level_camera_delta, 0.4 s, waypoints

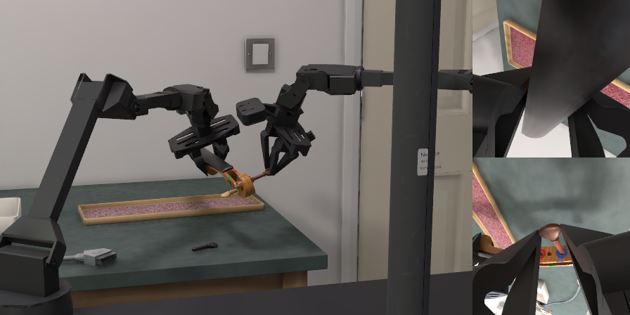R 64 305 1516, -32 90 31, 36 42 -83, 21. L -57 336 1670, 12 84 54, -89 33 -31, 27. Camera 461, 0 18 98, 100 1 0

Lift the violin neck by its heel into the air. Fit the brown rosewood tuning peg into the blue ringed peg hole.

R495501500501502501490 L500501499500501500490
